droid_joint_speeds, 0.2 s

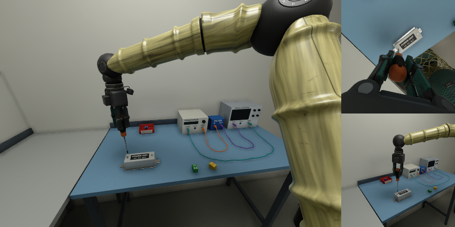R joints 144 11 58 94 143 76 117, 643 107 239, 1 0 -100, -84 -54 0, 31. Torso joints 457. Base. Camera 141 -17 483, 91 -17 -39, -18 -98 0

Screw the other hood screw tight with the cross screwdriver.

[-0.32, 0.19, 0.47, 0.00, -0.41, 0.27, -1.84, 0.81, 0.000, 0.000, 0.000, 0.00]
